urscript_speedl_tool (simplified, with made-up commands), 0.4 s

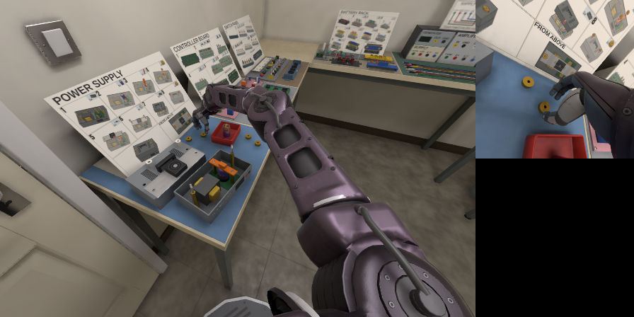R -143 443 597, 0 100 0, -74 0 67, 32, tips 13 17 104, 20 61 105, 5 61 105, -8 34 55, -18 33 50. Base. Head -31 46. Camera 482, 0 72 70, 100 0 0

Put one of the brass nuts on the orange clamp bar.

speedl(in_tool([-0.001, -0.001, 0.053, 0.00, 0.00, 0.00]), a=5)
rq_move(154)
set_thumb([0.000, 0.000, 0.000])
set_index([0.000, 0.000, 0.000])
set_middle([0.000, 0.000, 0.000])
set_ring([0.000, 0.000, 0.000])
set_little([0.000, 0.000, 0.000])
set_base([0.000, 0.000, 0.000])
set_head([0.00, 0.00])
